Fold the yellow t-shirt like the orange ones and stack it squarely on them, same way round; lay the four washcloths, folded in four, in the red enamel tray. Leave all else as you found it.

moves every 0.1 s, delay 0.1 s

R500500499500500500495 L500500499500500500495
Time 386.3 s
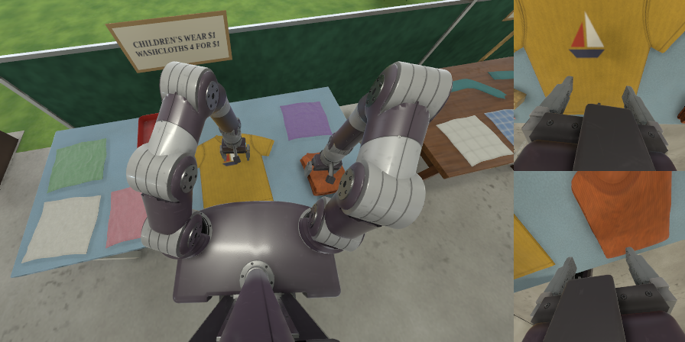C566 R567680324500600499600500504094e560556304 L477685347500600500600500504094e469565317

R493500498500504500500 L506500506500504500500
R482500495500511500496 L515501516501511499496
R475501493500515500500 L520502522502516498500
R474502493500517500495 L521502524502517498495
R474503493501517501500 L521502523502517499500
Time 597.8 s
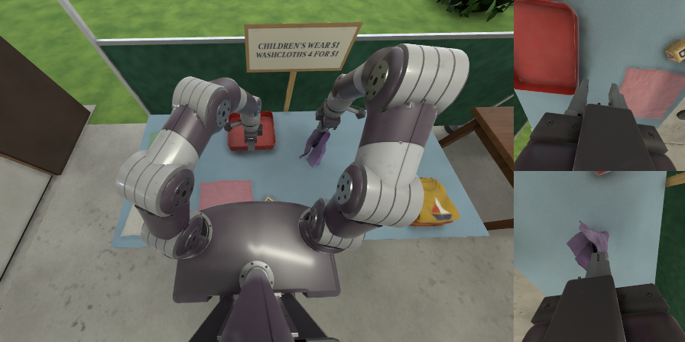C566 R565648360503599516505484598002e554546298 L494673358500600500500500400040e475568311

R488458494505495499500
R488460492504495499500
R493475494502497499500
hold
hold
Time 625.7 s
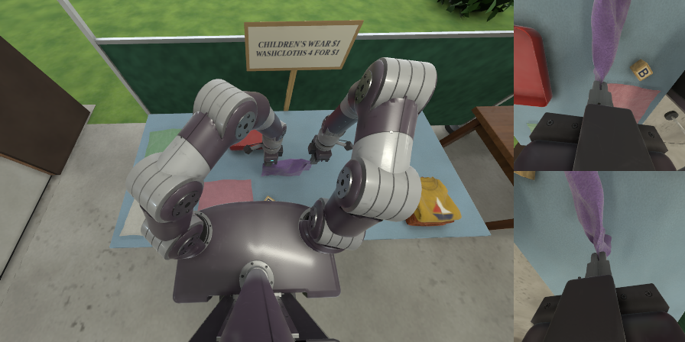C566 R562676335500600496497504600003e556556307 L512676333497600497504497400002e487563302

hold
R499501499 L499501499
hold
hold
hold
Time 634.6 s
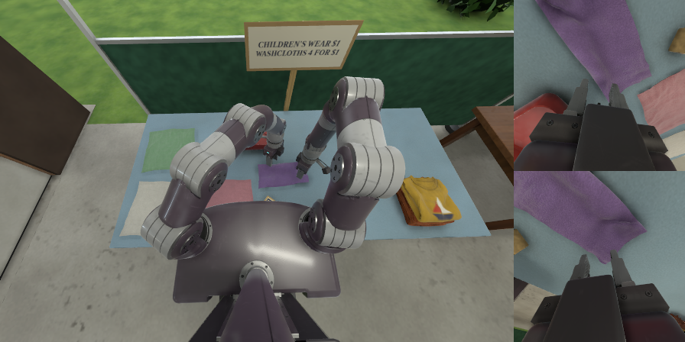C566 R554699332500600492562506578041e553574320 L520701351500599485438488422041e493594320

R492501485503517499500 L508502498503516498500
R491501484502517500500 L509502498503517499500
R490501485502516500500 L510502496502517499500
R489502485502516500500 L509503496502516498500
R488502485502517500500 L509504495502516498500
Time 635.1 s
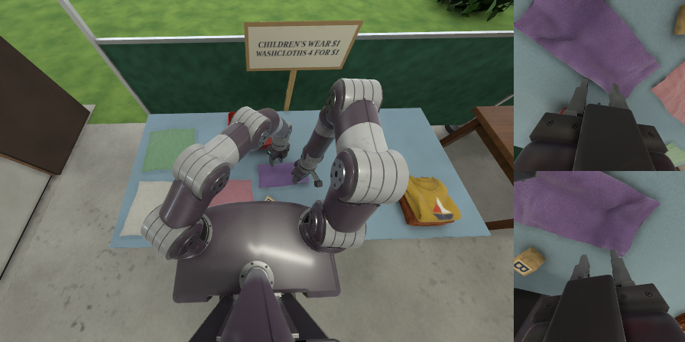C566 R550699324500600497583502556041e550573317 L525702350499599490417493445041e496594318

R487502485502517501500 L509504494503517498500
R487502485502516501500 L509505493503517499500
R486503485502516500500 L510505492502516499500
R485503486501517500500 L509506493502516498500
R484504486501517501500 L509507492502517498500
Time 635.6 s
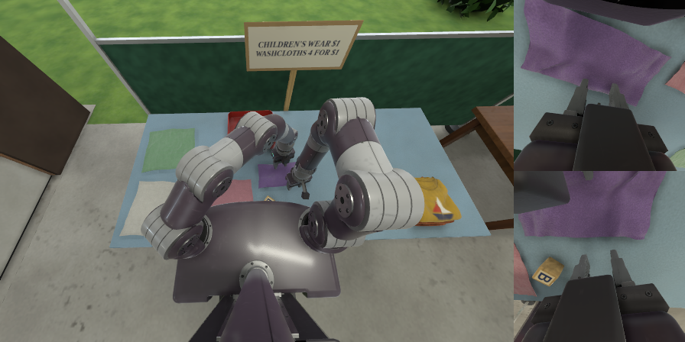C566 R543701316500600501596500528041e545574306 L530704347499600494404497472041e500596315

R483504486502516501500 L509507491502517498500
R485504486502515500500 L509507491502515499500
R490503492501510500500 L506504495502509499500
R496501498
hold
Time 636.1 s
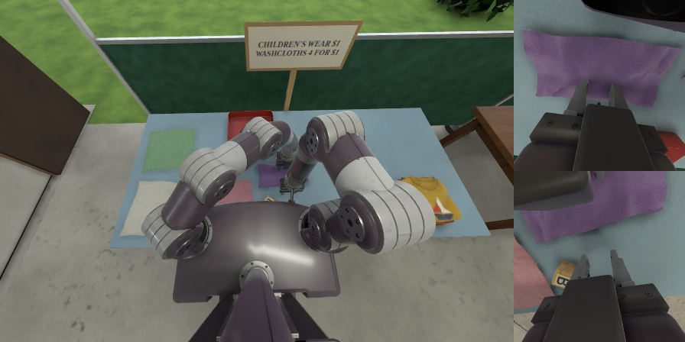C566 R537703310501600504600499503041e539576299 L534707344500600498400500496041e503597312

L499500500500500500500
L499501500
L500505501
L500508502
L499510502
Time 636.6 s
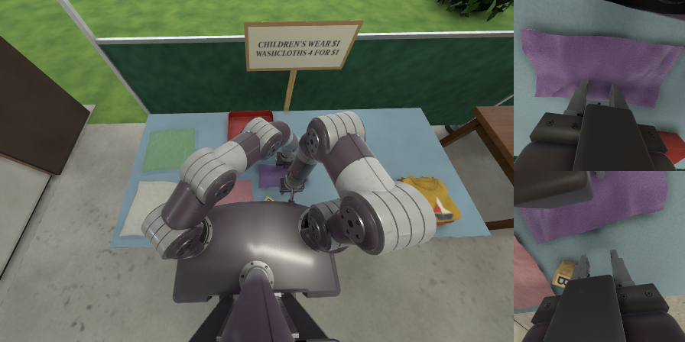C566 R537703310500600504600500503041e539576298 L534708344500600498400500496041e503598312

L499509501501500500500
L500509500
L500508500
L499508500
L499507500
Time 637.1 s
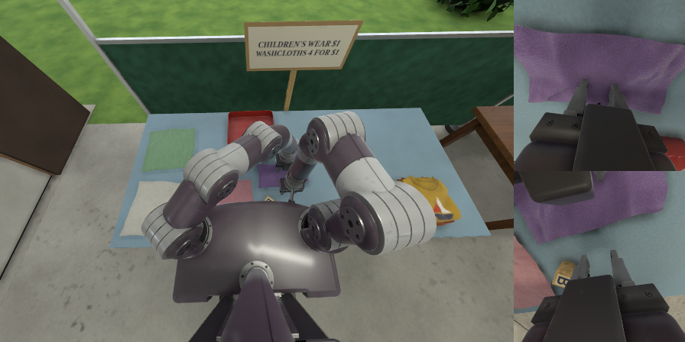C566 R537703310500600504600500503041e539576298 L534713345500600498400500496041e504602313

hold
hold
hold
L499504499500500500493
hold
L499505499500500500490
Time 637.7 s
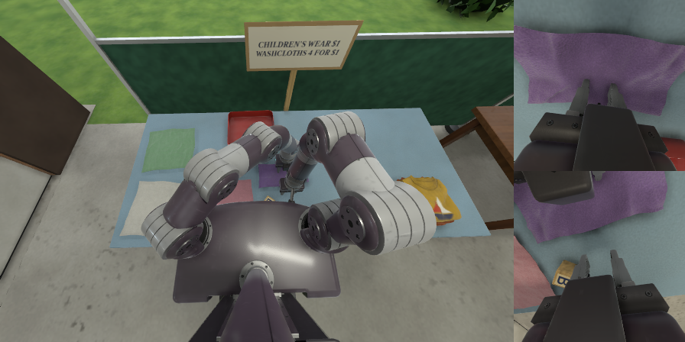C565 R537703311500600504600500503041e539576299 L534713345500600499400500497035e504603313

hold
L499504499499500500503
hold
L499505499499500500493
hold
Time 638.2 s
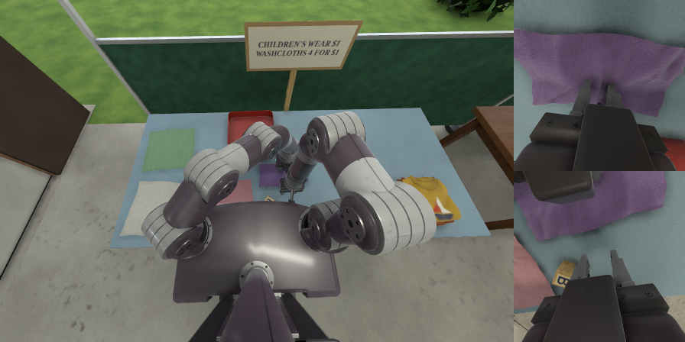C566 R537703311500600504600500503041e539576299 L534713345500600499400500497030e504603313

hold
hold
L498504498500500500494
hold
hold
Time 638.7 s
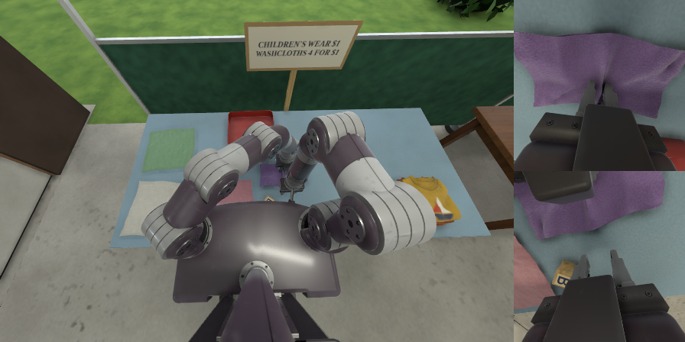C566 R537703311500600504600500503041e539576298 L534713345501600499400500496018e504603313

hold
hold
L500500500500500500500
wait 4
L499497500500500500482
L499494500
L500494501
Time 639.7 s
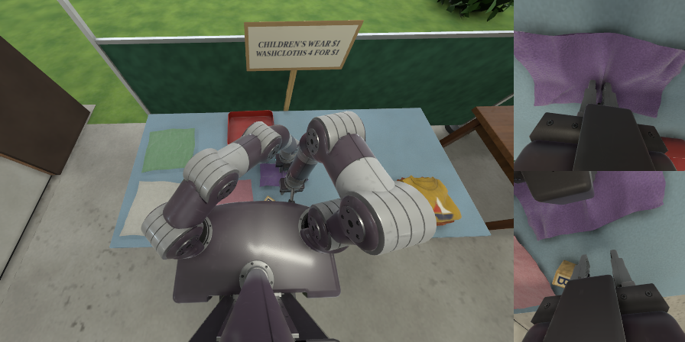C566 R537703310500600504600500503041e539576298 L534713345500600499400500497003e504602313

L500496502499500500500
L500497505498500500500
L499499506497500500500
L499500508497500500500
L499499509497500499500
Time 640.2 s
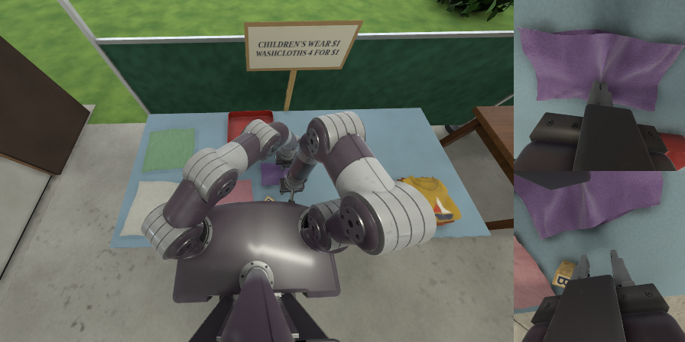C566 R537703310500600504600500503041e539576298 L534711347500600496400500496002e503602314

L499500506
hold
hold
hold
R499504506499500500500 L500501501499500500500
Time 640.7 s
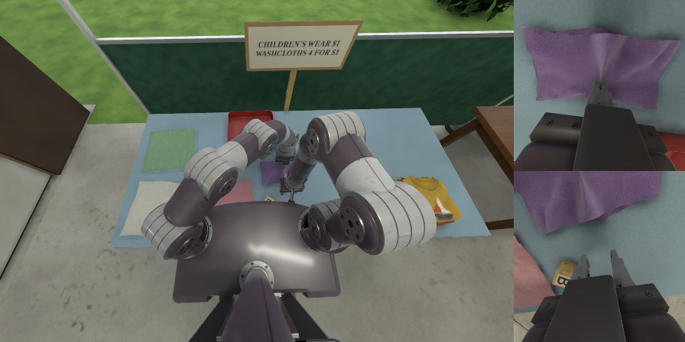C566 R537703310500600504600500503041e539576298 L534710350501600494400501496002e502604316

R499507512 L500501502498500500500
R500508515498500500500 L500502503497500501500
R499508515498500500500 L500502502497500501500
R499508515498500500500 L499502502497500500500
R499508515 L499502502497500500500
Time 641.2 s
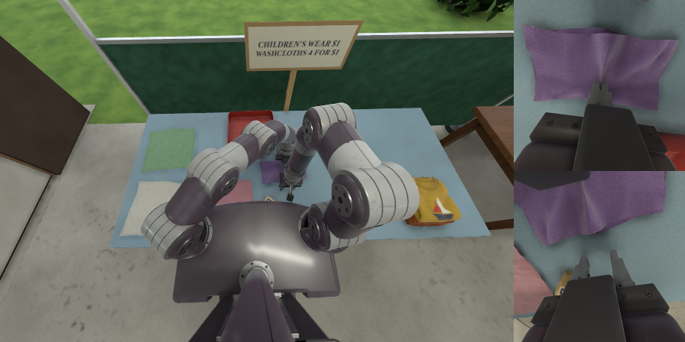C566 R536706317500600500600500503041e538579307 L534711351500599489400500496002e502607317

R499508515499500500500 L499502502497500500500
R499507514498500500500 L499502502497501500500
R500504509
R500502503
hold
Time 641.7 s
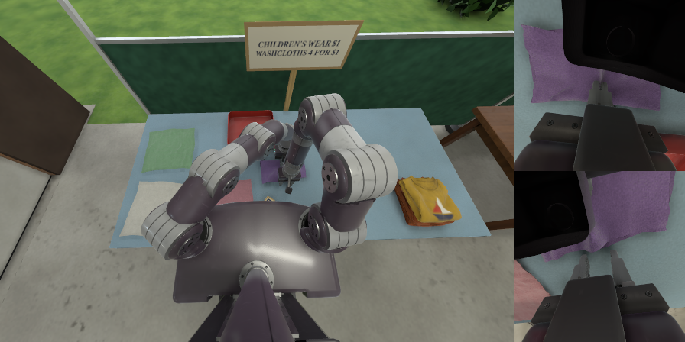C566 R536709323500600497600500503041e538583317 L534712352500599485400500497002e501611319

hold
hold
hold
R502502502
R504505505 L500500499
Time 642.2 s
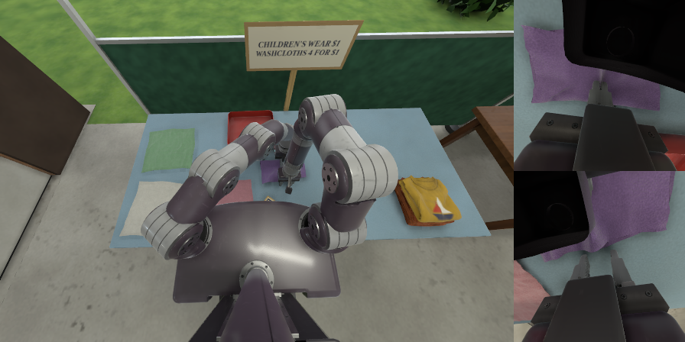C566 R536710324500600498600500503041e537583317 L534712352500599485400500497002e501611319

R503506505
R502506504
R501507502
R501507501
R500507501
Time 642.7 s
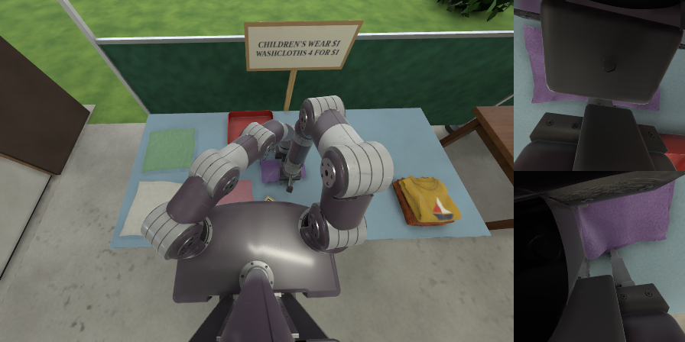C566 R538713326500600498600500503041e539586320 L534712352500599485400500497002e501611319

R500507500
R500507500
R500506500500500499500
hold
hold
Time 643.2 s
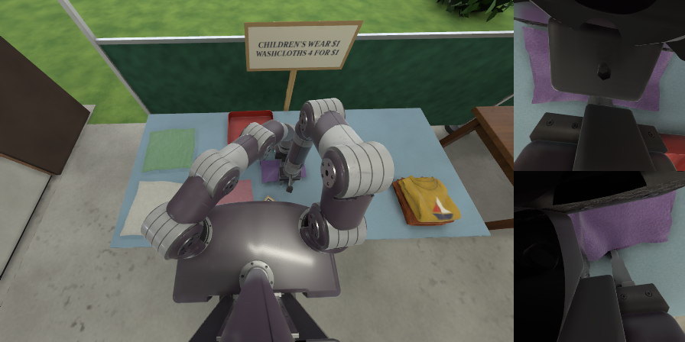C565 R538714327500600498600500504041e539587320 L534712352500599485400500497002e501611320

hold
hold
R500506499
hold
hold
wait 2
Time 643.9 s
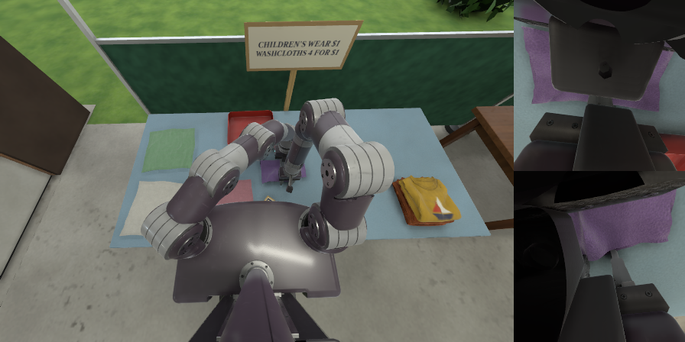C565 R538714327500600499600501504041e539587319 L534712352500599485400500497002e501611320

hold
hold
hold
hold
hold
hold
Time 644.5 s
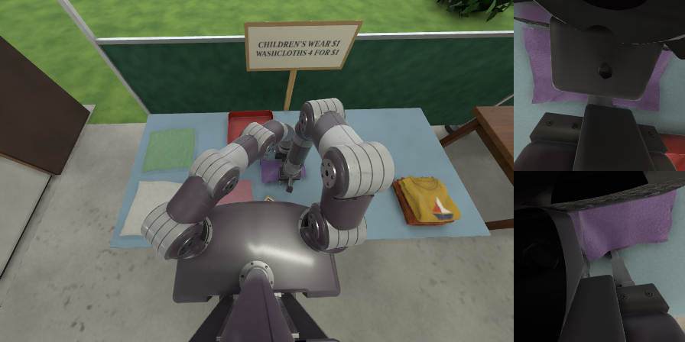C565 R538714327500600499600500504041e539587319 L534712352500599485400500497002e501611320

hold
hold
hold
hold
hold
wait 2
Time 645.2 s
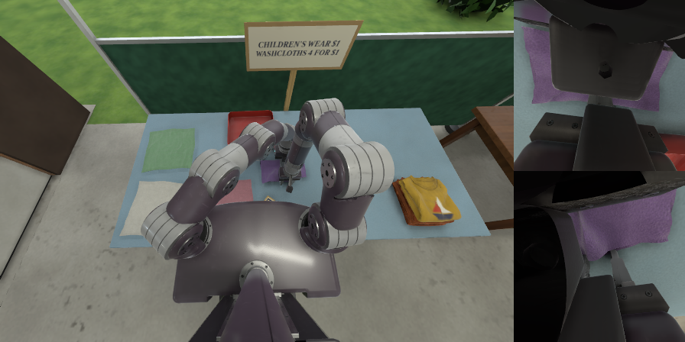C565 R538714327500600499600500504041e539587319 L534712352500599485400500497002e501611320

hold
hold
hold
hold
hold
hold
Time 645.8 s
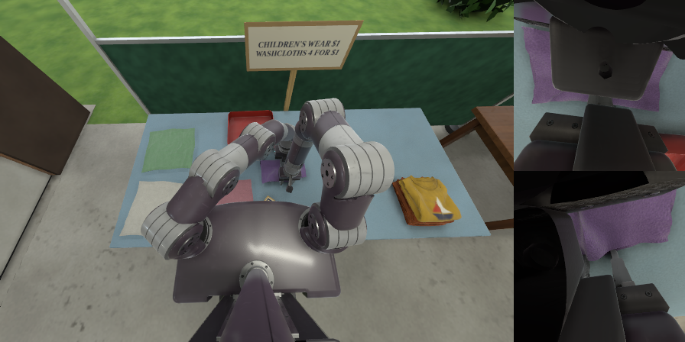C565 R538714327500600499600500504041e539587319 L534712352500599485400500497002e501611320

hold
hold
hold
hold
hold
hold
